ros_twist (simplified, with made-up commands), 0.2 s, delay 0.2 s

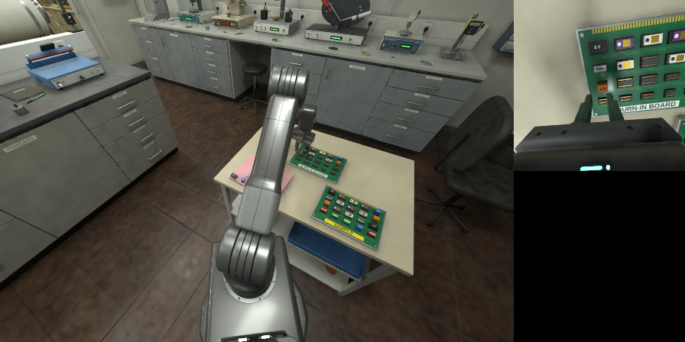R 635 -308 62, 0 0 -100, -65 -76 0, 26. Base. Camera -89 -9 737, 66 -6 -75, -9 -100 0

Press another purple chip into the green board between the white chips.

twist: {linear: {x: -0.082, y: 0.263, z: 0.010}, angular: {x: 0.00, y: 0.00, z: -0.75}}
gripper: {position: 0.026}
cmd_vel: {linear: {x: 0.000, y: 0.000}, angular: {z: 0.00}}
